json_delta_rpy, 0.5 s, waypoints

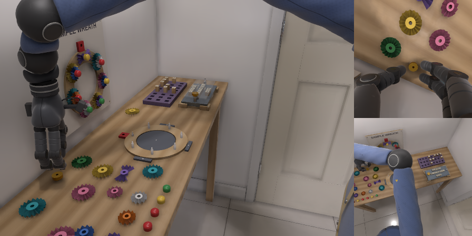R 809 225 68, 2 2 -100, -66 75 0, 29, tips 0 -27 177, 15 25 178, -15 25 178. Base. Camera 218 540 478, 51 -74 -45, -83 -57 0

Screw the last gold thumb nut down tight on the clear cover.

{"arm": {"position": {"x": 8.3, "y": 6.5, "z": -21.2}, "rotation": {"roll": 0.3, "pitch": -0.4, "yaw": -0.2}, "grip": 0.20, "thumb": {"thumb_x": 0.0, "thumb_y": 0.0, "thumb_z": 0.1}, "index": {"index_x": 0.0, "index_y": 0.0, "index_z": 0.4}, "middle": {"middle_x": 0.0, "middle_y": 0.1, "middle_z": -0.1}}}
